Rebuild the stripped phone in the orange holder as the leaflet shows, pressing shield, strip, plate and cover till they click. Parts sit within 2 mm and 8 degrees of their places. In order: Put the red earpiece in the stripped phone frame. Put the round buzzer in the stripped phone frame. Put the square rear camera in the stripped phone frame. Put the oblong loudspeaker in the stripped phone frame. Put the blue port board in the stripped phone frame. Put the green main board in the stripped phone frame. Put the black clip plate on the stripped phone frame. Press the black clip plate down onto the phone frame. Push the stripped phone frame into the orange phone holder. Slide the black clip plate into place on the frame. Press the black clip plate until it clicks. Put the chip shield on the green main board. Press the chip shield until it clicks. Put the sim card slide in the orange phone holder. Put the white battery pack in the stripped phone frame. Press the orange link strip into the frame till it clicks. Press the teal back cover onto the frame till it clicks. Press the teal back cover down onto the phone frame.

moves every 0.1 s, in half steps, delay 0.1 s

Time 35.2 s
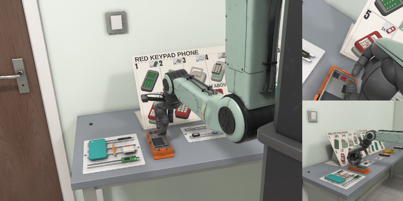C522 R500633501490599499488500599006t522538629i524574631m508553587r487549577e545570391

R500484500
R503482500m500500501
R506484500
R508490500
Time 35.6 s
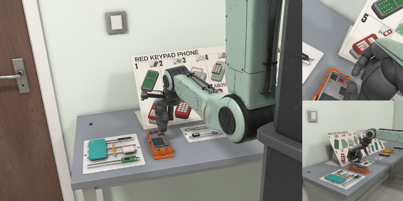C522 R501629501490599499488500599005t522539628i524574631m508553589r487549580e545570391

R510492502
R507496502
hold
hold
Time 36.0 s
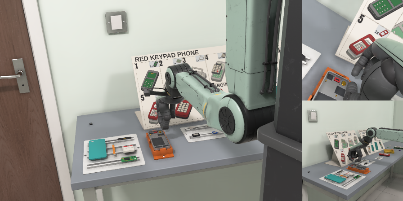C522 R503628501490599499488500599005t522539628i524574631m508553589r487549580e545570391

R500490500
R500478500
R500474500
R500478500
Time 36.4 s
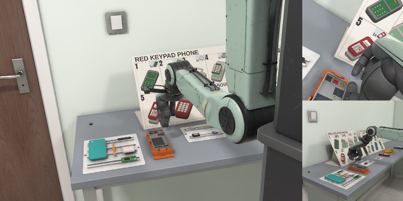C522 R503625501490599499488500599005t522539628i524574631m508553589r487549580e545570391

R500486500
hold
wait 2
Rt505502501i499504502m500500502
Rt529516502i498523510m499499518r500499508
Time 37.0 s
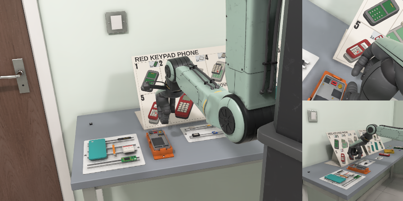C522 R503623501490599499488500599005t522539628i524574631m508553589r487549580e545570391

Rt550535494i501563507m497534554r498510540
Rt551554478i504579492m497597552r494559563
Rt527562464i511564480m499621516r491612537
Rt498555462i510531482m501591483r493612495
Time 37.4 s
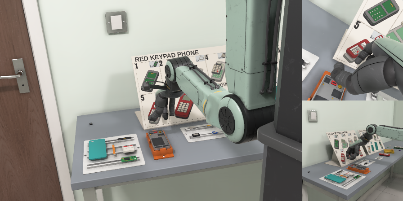C522 R503623501490599499488500599031t579580619i525647635m505615652r483579638e545570391

Rt489532475i507511491
Rt494511490i501499501m500508493
Rt498491508i493474520m499480512r500494505
Rt493473517i488435531m499415516r502446525
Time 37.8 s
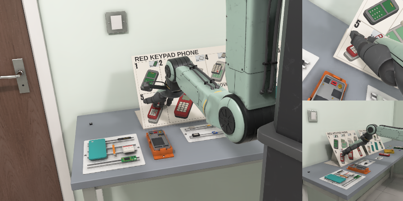C522 R503623501490599499488500599028t574622588i533664624m506676630r478671619e545570391

Rt479457516i492406522m501388483r506394505
Rt464448503i498419506m503409450r508395458
Rt464457493i501454496m503459450r507436437
Rt476472495r503482455
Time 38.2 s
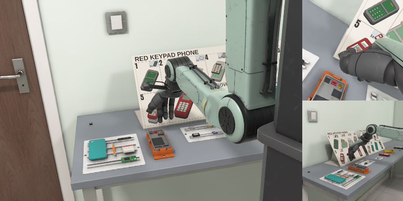C522 R503623501490599499488500599000t553582605i523574653m506563619r484566625e545570391

Rt490490497m500497492
Rt498498497m500499494
R499500499501496501500t498498498i500498500
R499500496504492502500i500501500
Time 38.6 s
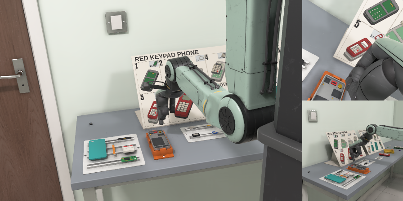C522 R502623501490599499487500599000t530554599i523559649m508552591r487548580e545570391

R499500493507488502500t498499498i500499500
R499502493508484503500
R499502493511480503500t499501499
R497504491513474505500
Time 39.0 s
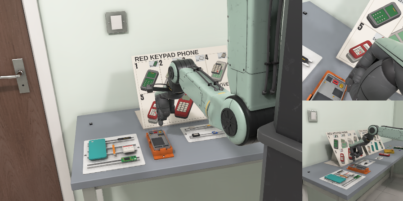C522 R502623500488599503477494597000t528553597i523558649m508552590r487548580e546570387

R497506491514472506500
R499508493515472508500
R502508493515472508500
R503508494514472509500
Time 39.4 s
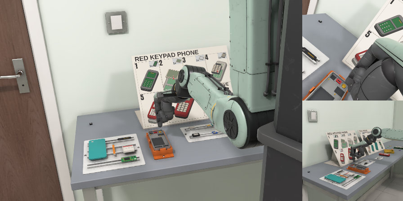C522 R501624498482598511457483589000t527553597i523558649m508552590r487548580e545569383

R502508496512472508500
R501510499512472508500
R501510499512472510500
R501508499511474512500
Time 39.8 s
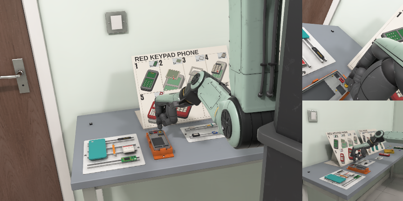C522 R501626498475596515443473577000t527553597i523558649m508552590r487548580e544569383

R501508499508478509500
R503508500507482507500
R501508501505486506500
R500510500503492503500
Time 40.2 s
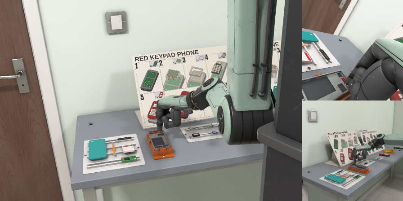C522 R501627498465592517433463564000t527553597i523558649m508552590r487548580e543570388

R500508500
R500506503
hold
R499502501
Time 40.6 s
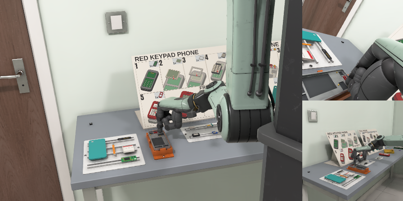C522 R501629498464591517431461561000t527553597i523558649m508552590r487548580e543570390

hold
R500500503
hold
R500502503
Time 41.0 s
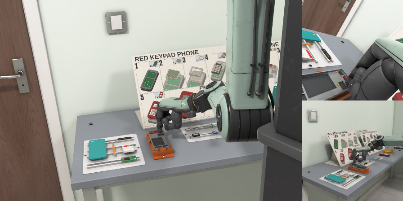C522 R501629499464592517431461561000t527553597i523558649m508552590r487548580e543570390

hold
hold
R500496500
R500488497
R501482499496498498500
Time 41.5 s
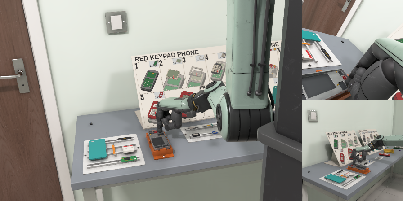C522 R501629499464592517431461561000t527553597i523558649m508552590r487548580e543570390

R503486503492498494500
R504490507486498491500
R505492509481498488500
R508490512479496484500
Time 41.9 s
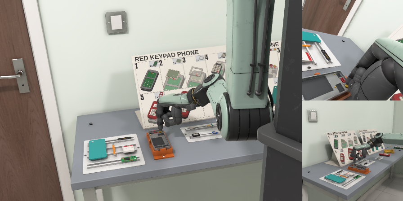C522 R502626499467594511429468563000t527553597i523558649m508552590r487548580e543570392

R509490513477496484500
R509490513477498484500
R508492512479498484500
R507492510482498487500
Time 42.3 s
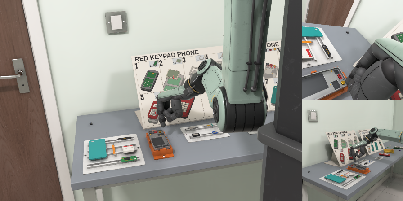C522 R505624501480598493425489565000t527553597i523558649m508552590r487548580e543570404

R505494509486498491500
R504496504492498494500
hold
hold
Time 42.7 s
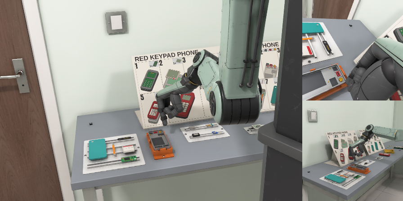C522 R506623502486598484424499565000t527553597i523558649m508552590r487548580e543569409

R500500500
hold
Rt500500502i500503501
Rt499498521i498520505
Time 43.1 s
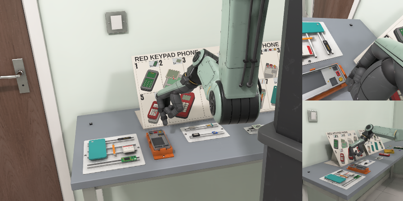C522 R506623502486598484424500565000t527553597i523559649m508552590r487548580e543569409

Rt496478545i496543504
Rt494451548i497550501
Rt494439529i499547495
Rt497458508
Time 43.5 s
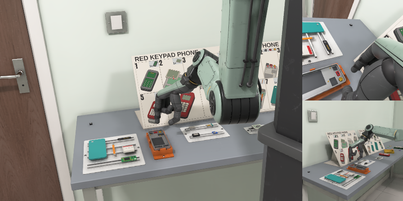C522 R506623502486598484424500565038t522521647i520605653m508552590r487548580e543569409

Rt499479498
Rt500492498
Rt499495499
hold
hold
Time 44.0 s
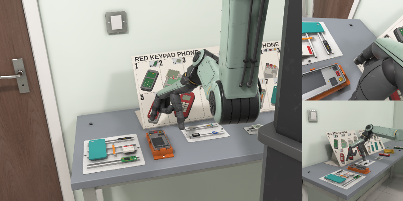C522 R506623502486598484424500565081t520487647i520622649m508552590r487548580e543569409

R500492500
R500484500
R500480500
R500482500
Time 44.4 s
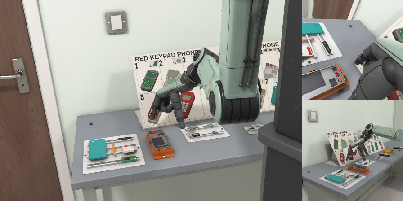C522 R506621502486598484424500565081t519487647i520622649m508552590r487548580e543569409

R500488500
hold
hold
hold
